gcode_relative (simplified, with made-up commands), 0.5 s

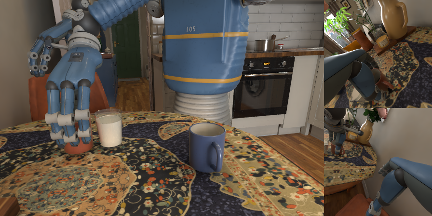R 681 -338 173, 5 0 -100, 100 0 5, 154, tips 26 -17 196, 37 167 198, 7 168 200, -22 168 194. L 887 43 60, 4 3 -100, -76 -64 -5, 98, tips 26 -13 198, 37 -137 200, 7 -137 199, -22 -138 194. Camera 1172 543 276, -77 -56 -30, -58 81 -3

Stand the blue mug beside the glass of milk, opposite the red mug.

T2 G91 G1 X-7.2 Y17.7 Z90.9 A0.1 B0.5 C5.1 S105.4
T2 M100 (thumb) 0.9 4.1 0.0
T2 M100 (index) 0.1 -3.7 0.0
T2 M100 (middle) -0.1 -3.4 0.1
T2 M100 (ring) -0.1 -3.7 0.0
